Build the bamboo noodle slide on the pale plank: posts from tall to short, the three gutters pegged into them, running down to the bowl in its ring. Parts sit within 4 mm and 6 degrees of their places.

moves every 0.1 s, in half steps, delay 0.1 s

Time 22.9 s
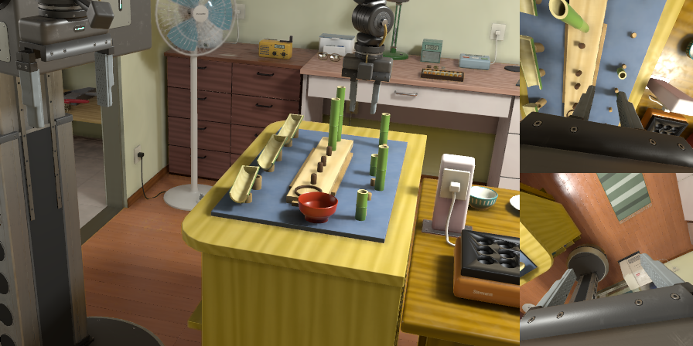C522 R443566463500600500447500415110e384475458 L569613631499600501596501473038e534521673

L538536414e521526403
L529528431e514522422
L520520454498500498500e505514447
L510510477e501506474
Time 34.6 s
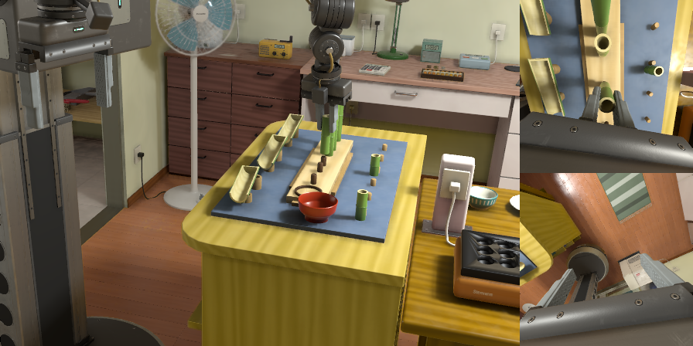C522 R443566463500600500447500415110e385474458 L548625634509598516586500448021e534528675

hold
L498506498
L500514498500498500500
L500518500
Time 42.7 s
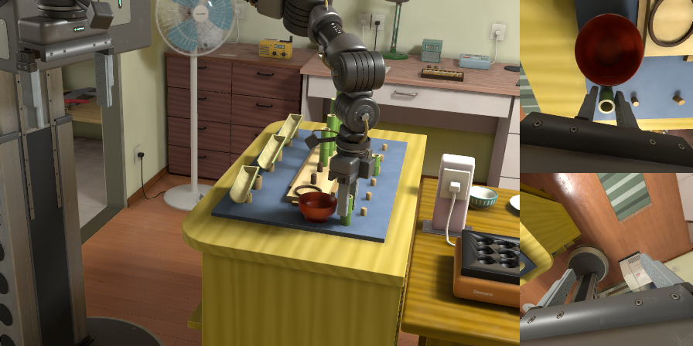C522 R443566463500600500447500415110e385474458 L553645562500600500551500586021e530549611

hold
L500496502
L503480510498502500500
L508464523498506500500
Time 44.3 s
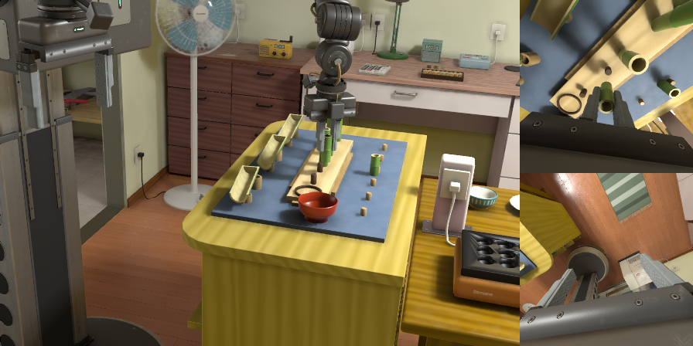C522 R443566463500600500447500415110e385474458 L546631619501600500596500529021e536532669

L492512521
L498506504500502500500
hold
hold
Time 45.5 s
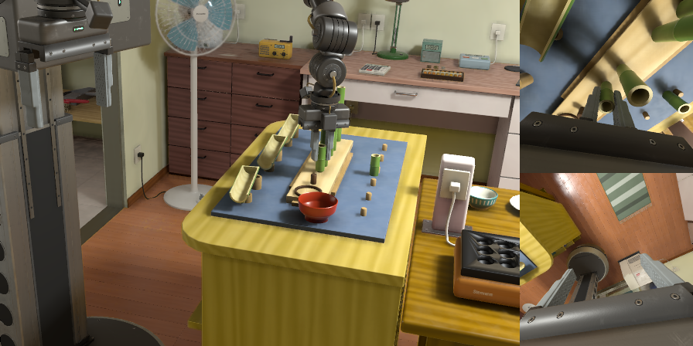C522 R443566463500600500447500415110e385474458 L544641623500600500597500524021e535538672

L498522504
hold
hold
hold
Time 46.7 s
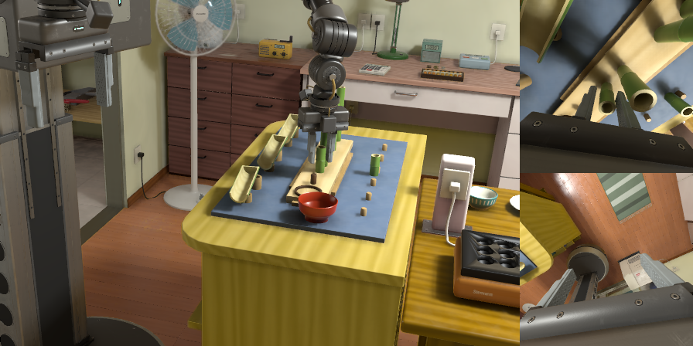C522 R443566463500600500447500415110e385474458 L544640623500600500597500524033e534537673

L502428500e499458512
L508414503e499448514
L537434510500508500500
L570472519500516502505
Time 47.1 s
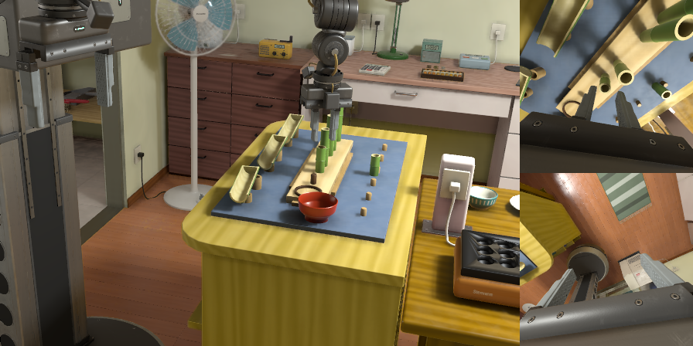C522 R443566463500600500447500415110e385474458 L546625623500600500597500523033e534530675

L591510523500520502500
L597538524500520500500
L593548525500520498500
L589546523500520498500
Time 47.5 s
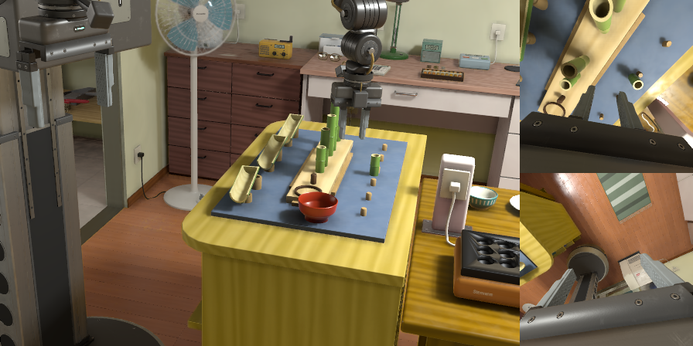C522 R443566463500600500447500415110e385474458 L565629628499600500600501509038e535529673

L568534517500516498500
L550524513500510498500
L525514508500506498500
hold
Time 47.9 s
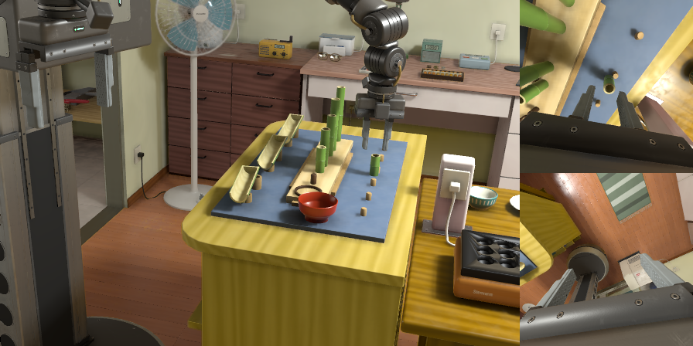C522 R443566463500600500447500415110e385474458 L579635632499600500600501498038e537535664

hold
L500500500
hold
L500504500
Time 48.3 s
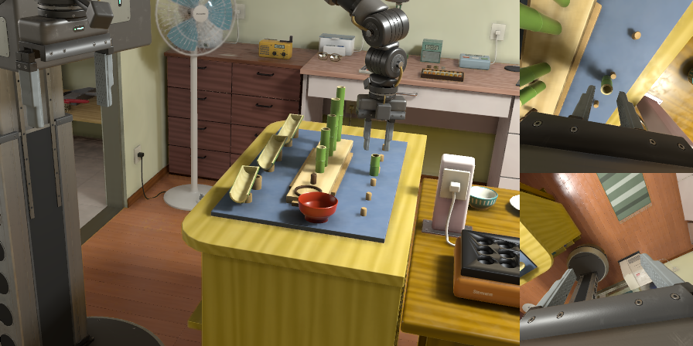C522 R443566463500600500447500415110e385474458 L579635632500600500600500498038e537535664

L500522500
L500540500
L500548500e504524478
L500544498502500500500e500522478
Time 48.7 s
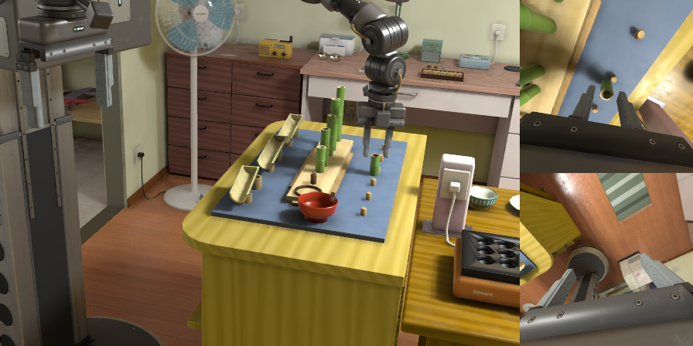C522 R443566463500600500447500415110e385474458 L579641632500600500600500498038e537538663

L500524500
L500508500
hold
L498498500498500500462
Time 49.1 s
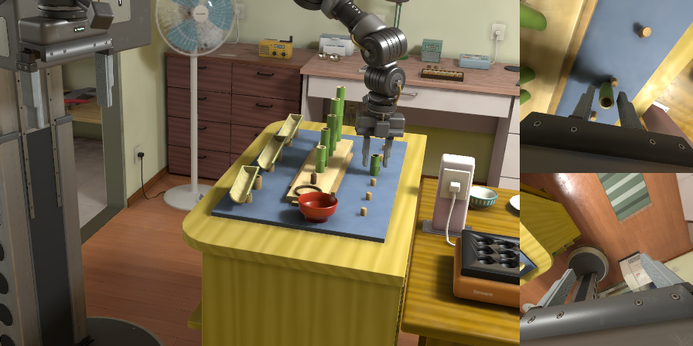C522 R443566463500600500447500415110e385474458 L579646632500600501600500498038e537541659

hold
L500500500
hold
L500498500
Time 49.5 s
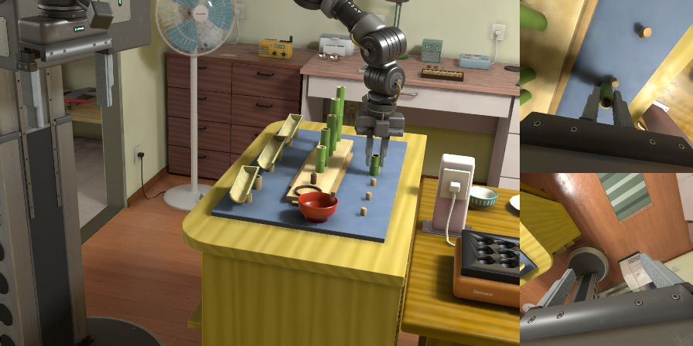C522 R443566463500600500447500415110e385474458 L579646632500600500600500498021e537541660

L494484497
L485468489500502500500
L459462472500508500500
L433466454502512500500
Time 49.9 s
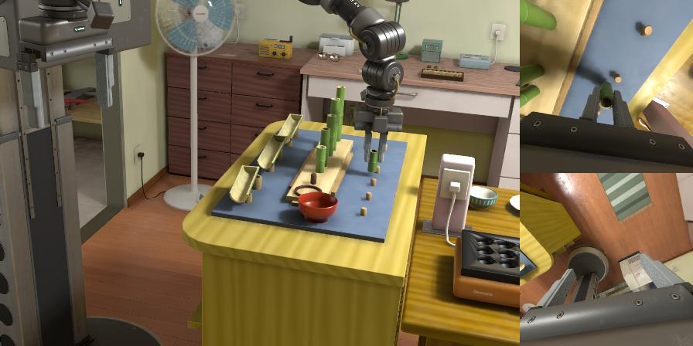C522 R443566463500600500447500415110e385474458 L575641629500600500600500496021e537537663

L420472446502514500500
L418478442500516502500e502480496
L416482442498516502500
L416482442500516502500
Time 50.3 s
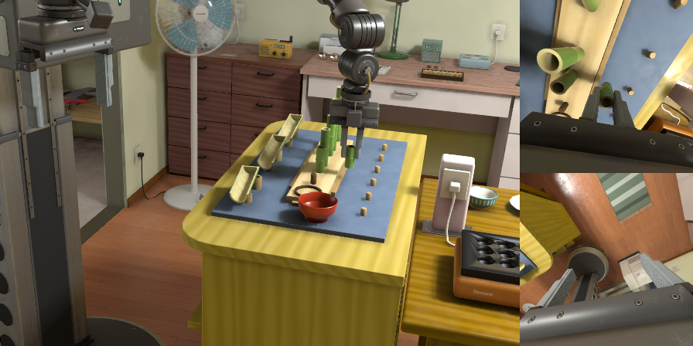C522 R443566463500600500447500415110e385474458 L559636618500600501599500486021e537534664

L416482442500516500500
L424484447500514500500
L442496462500512502500
L463508476
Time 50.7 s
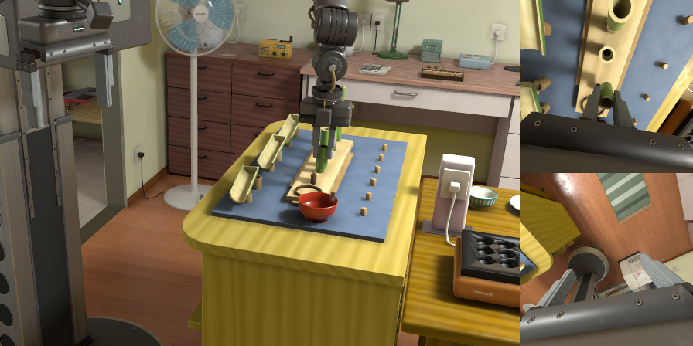C522 R443566463500600500447500415110e385473458 L541632605500600501597500474021e538533658

L485510489
L496504496498502500500
hold
L500498500500500500500
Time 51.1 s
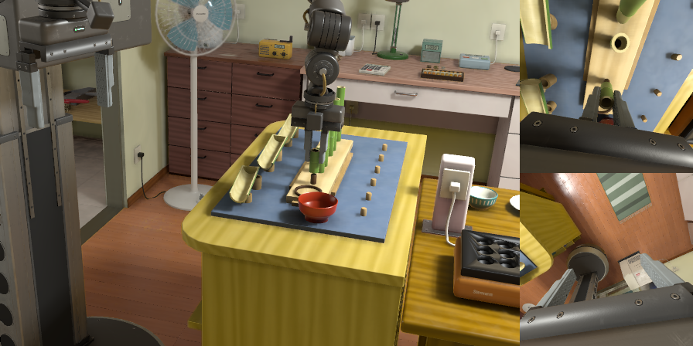C522 R443566463500600500447500415110e385473458 L539634604500600500596500472021e538534657

L500500500e501494494
L500506500
L500514500
L500520502
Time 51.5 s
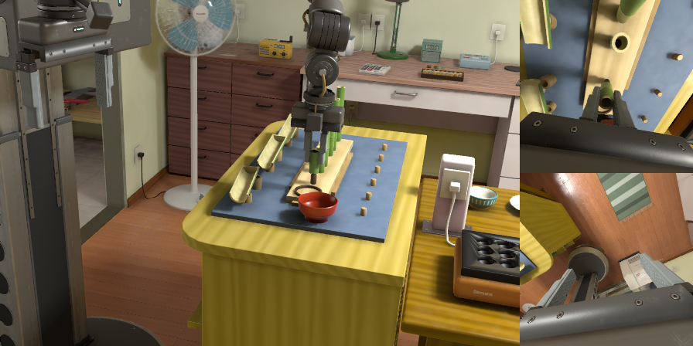C522 R443566463500600500447500415110e385474458 L539635604500600500596500473021e538533656

L500522502
L500528502
L498534504
L498536504502500502500
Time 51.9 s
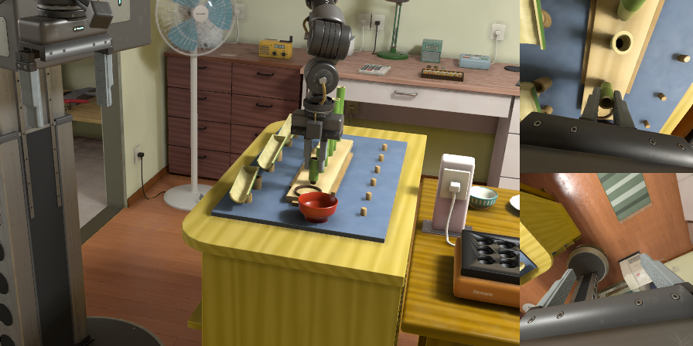C522 R443566463500600500447500415110e385474458 L539640604500600500596500473021e538536655

L499532506
L499524506
hold
hold
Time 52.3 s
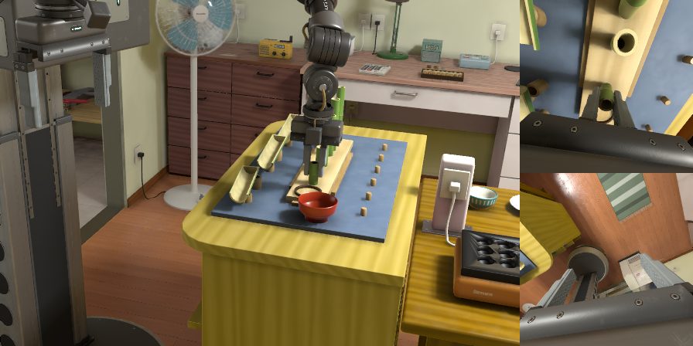C522 R443566463500600500447500415110e385474458 L539642604500600500596500473021e538539654

hold
L498510504
L498502500500500502512
hold
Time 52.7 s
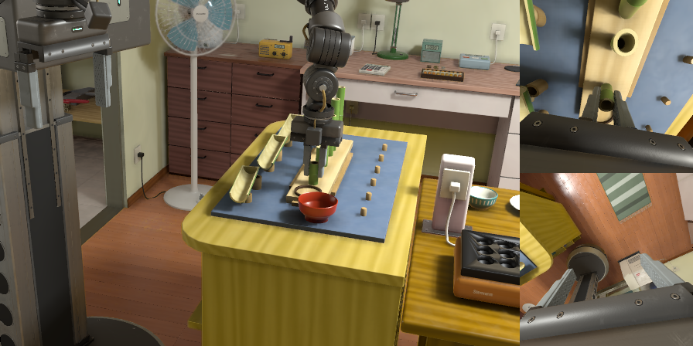C522 R443566463500600500447500415110e385474458 L539643604500600500596500473021e538539654

L500500500
hold
L498494498
L500480498
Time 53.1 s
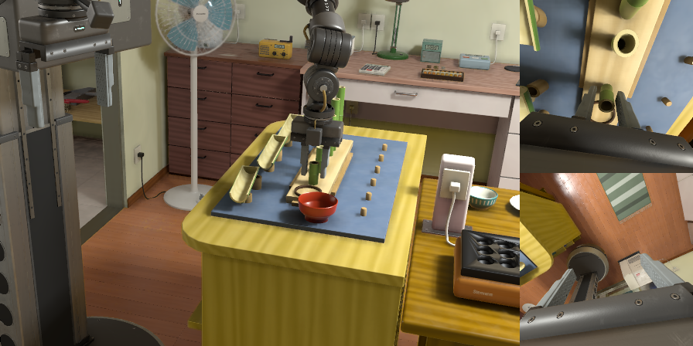C522 R443566463500600500447500415110e385474458 L539643604499600500596501473033e538539654

L502458500
L500430498e503454508
L499416490e504442500
L498442458
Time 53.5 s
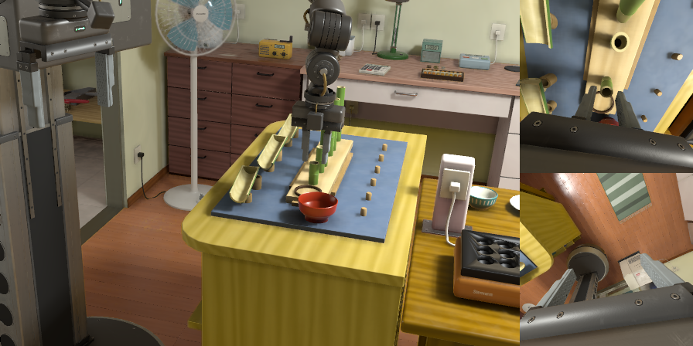C522 R443566464500600500447500415110e385473458 L539629603499600500596501473033e538530656

L498482422500500500540
L500516401500500500540
L500534401500500500540
L497542406500500500540
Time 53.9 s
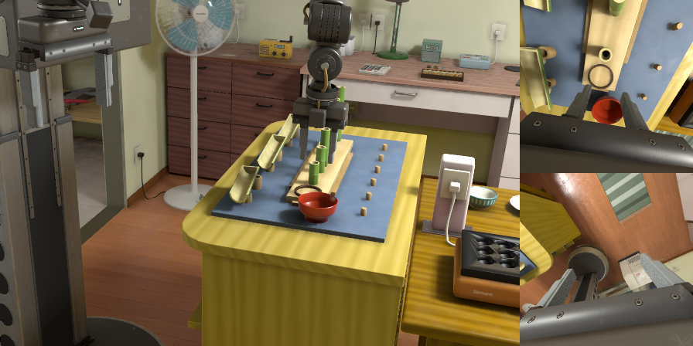C522 R443566463500600500447500415110e385474458 L539630584499600500596501473064e539532638

L497540412500500498538
L497532428
L497520452
L500510476
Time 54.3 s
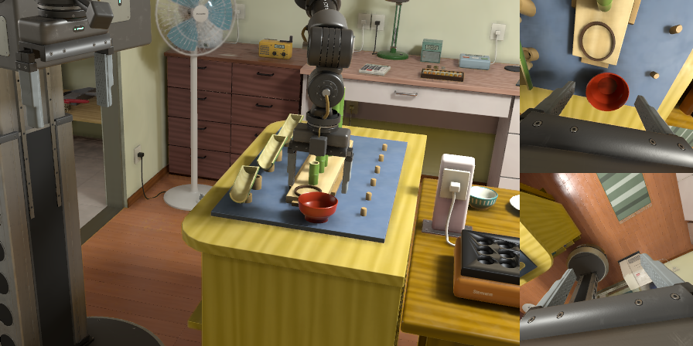C522 R443566463500600500447500415110e385473458 L538636570500600501596501473102e536537624

L501504494
hold
hold
hold
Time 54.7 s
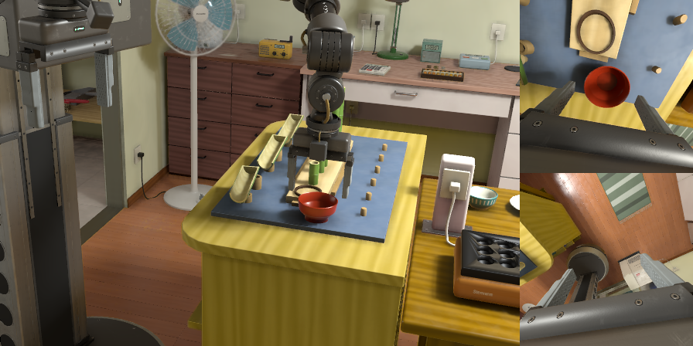C522 R443566463500600500447500415110e385474458 L538637568500600500596500473102e535539620

hold
L500516500e498504498
L500532500e496514496
L500538500e495522492
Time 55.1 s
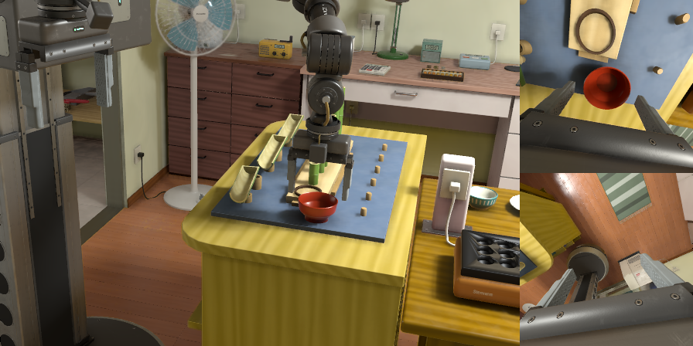C522 R443566463500600500447500415110e385474458 L538640568500600500596500473102e535539620

L500534500
L500520500
hold
hold
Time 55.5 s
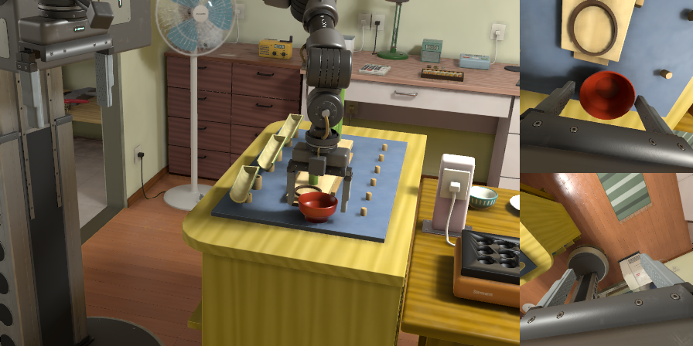C522 R443566463500600500447500415110e385474458 L538646568500600500596500473102e534543619

L500500500498500500477
L500500500
hold
hold
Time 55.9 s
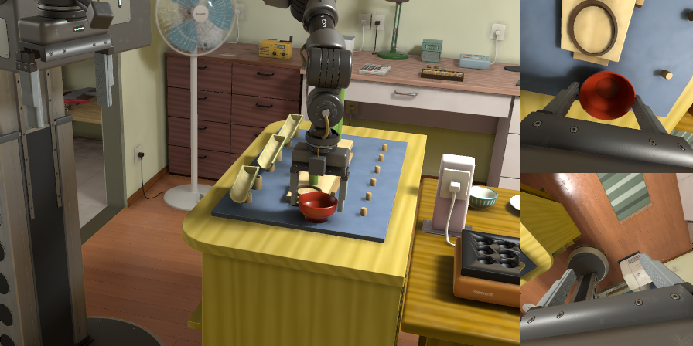C522 R443566463500600500447500415110e385474458 L538646568500600500596500473083e534543619

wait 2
L498498502
L499484506
L498470516
L494464541
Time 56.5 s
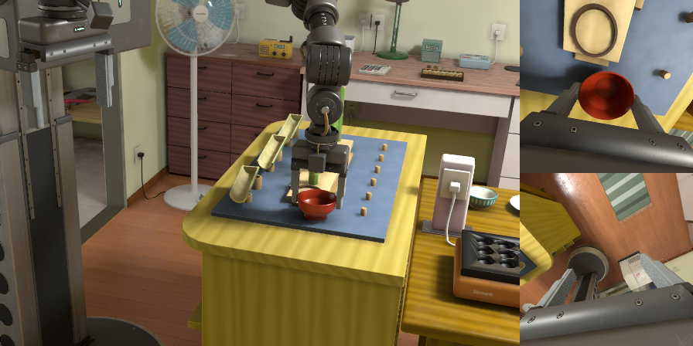C522 R443566463500600500447500415110e385474458 L538642569500600500596500473083e535541622

L491464567
L488470582
L488480584
L492494563
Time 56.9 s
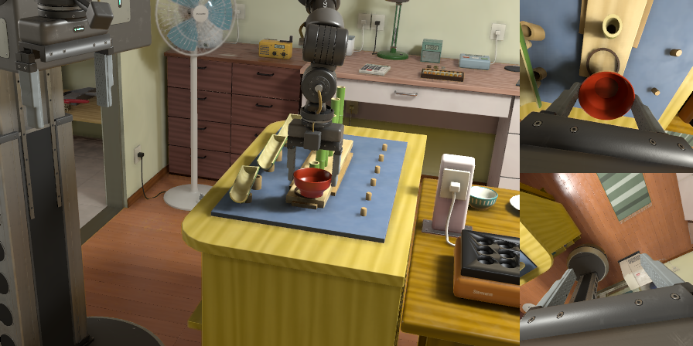C522 R443566463500600500447500415110e385474458 L536636583500600499596500473083e538537634

L494508537
L497510514
L498504502
Le500494496
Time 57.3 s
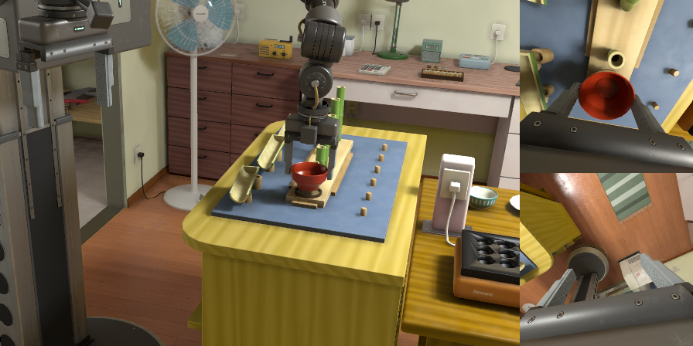C522 R443566463500600500447500415110e385474458 L535637590500600499596500473083e539537643

hold
hold
L500508500502500502500
L502514500
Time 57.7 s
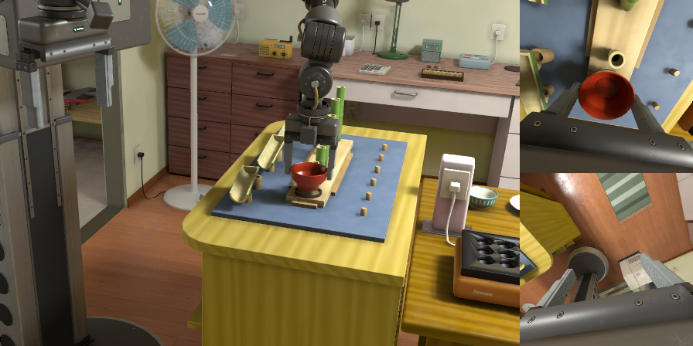C522 R443566463500600500447500415110e385473457 L535638590499600500596501473083e538537642

L502518500
L500516500
hold
hold
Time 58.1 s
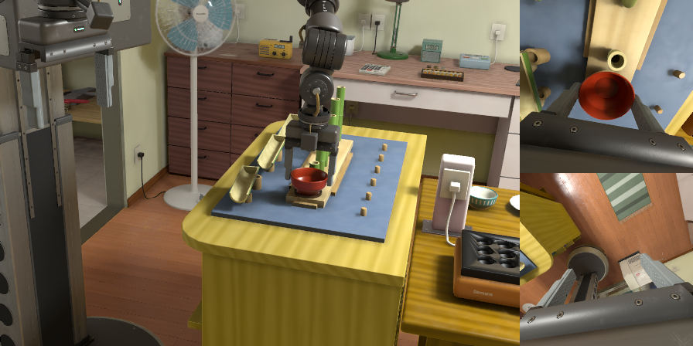C522 R443566463500600500447500415110e385473457 L535641590499600501596501473083e538539641

L500500500
hold
L500500500500500500510
hold
hold
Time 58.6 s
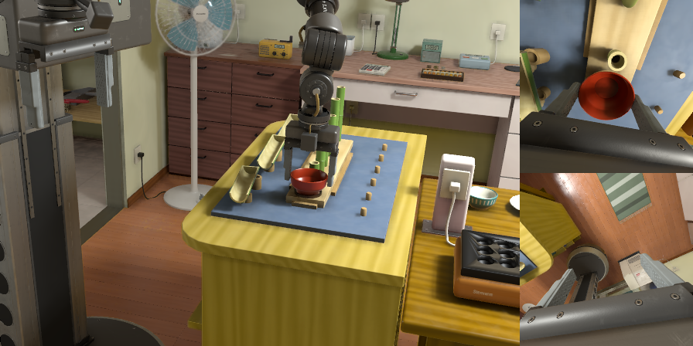C522 R443566463500600500447500415110e385473457 L535641590499600500596501473092e538539641

hold
L500496500
L498480500
L492462501
L466454503496498500500
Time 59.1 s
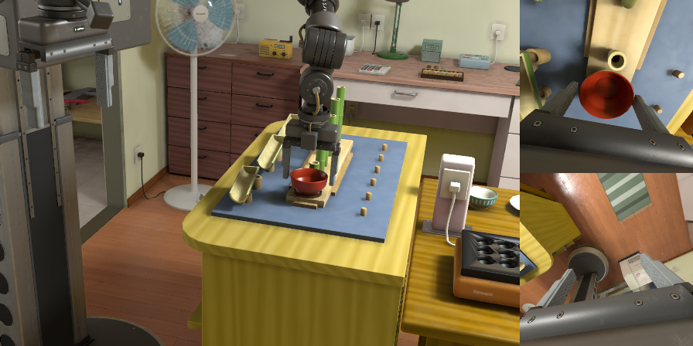C522 R443566463500600500447500415110e385473457 L535639590499600500596501473093e538538642

L438456504494494501500
L414476509494492501500e501492514
L402496508492492499466e500506502
L400508508492492499500
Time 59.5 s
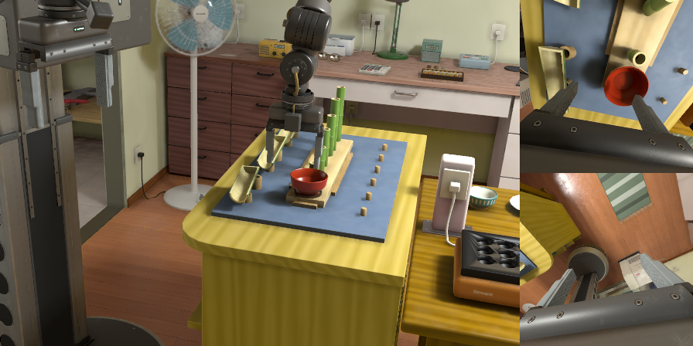C522 R443566463500600500447500415110e385474458 L523631591499600497597500476093e539534645

L404510508492492501500
L424510506494492501500
L446508505496494500500
L474504503
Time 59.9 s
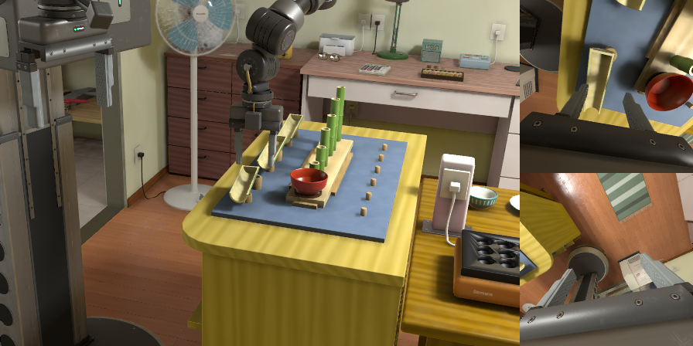C522 R443566463500600500447500415110e385474458 L504633593501600491598498483059e538539642

L492500501498500502500
hold
L500500500
L500502500
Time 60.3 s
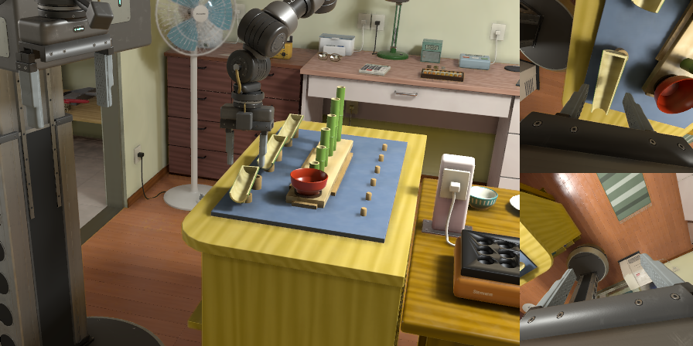C522 R443566463500600500447500415110e385474458 L500633593500599489599498484059e538541642

L500514498
L500528496
L500540496
L502544498
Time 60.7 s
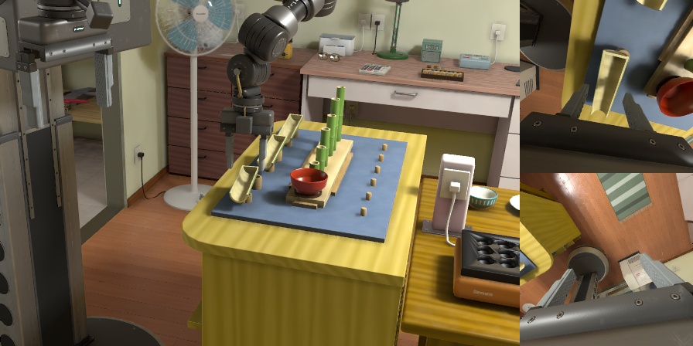C522 R443566463500600500447500415110e385474458 L500636593500599489599499484059e538543642

L502538498
L500526498500500498500e495514490
L500512498
hold
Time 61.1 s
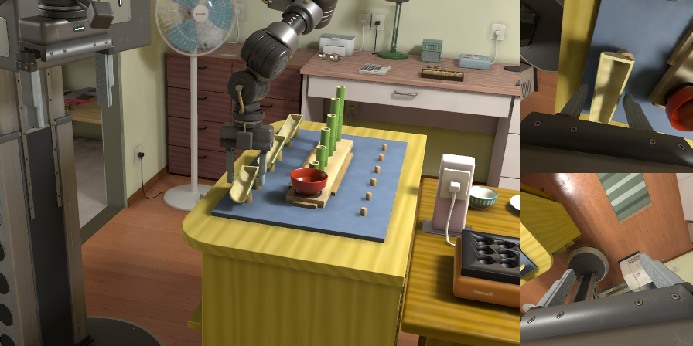C522 R443566463500600500447500415110e385474458 L500645592500599490599498484059e536549641

L498500500
L498500500500500500460
L500500500500500500460
L500500500500500500460
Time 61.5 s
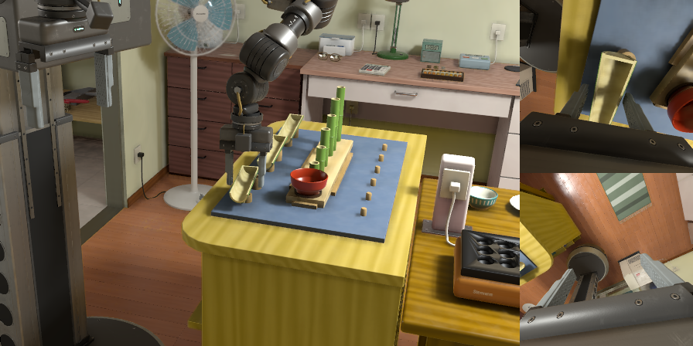C522 R443566463500600500447500415110e385474458 L500645592501599490599498484048e536549641

L500500500500500500460
L500496500
L500482500
L502464502
